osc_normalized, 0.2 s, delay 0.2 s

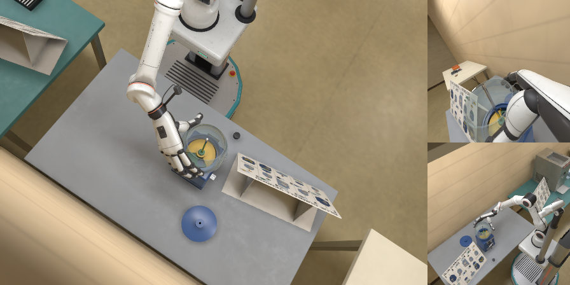R 549 321 1053, -38 67 -63, 87 50 0, 136, tips 22 -45 155, 30 161 168, 6 163 169, -18 158 168, -40 156 140. Base. Camera 903 395 2263, -31 -4 -95, -53 84 14

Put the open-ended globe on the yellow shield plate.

[0.004, -0.007, 0.006, 0.000, 0.000, 0.000, -1.00, 0.000, 0.000, 0.000, 0.000, 0.000, 0.000, 0.000, 0.000, 0.000, 0.000, 0.000, 0.000, 0.000, 0.000, 0.000, 0.000, 0.000, 0.000]
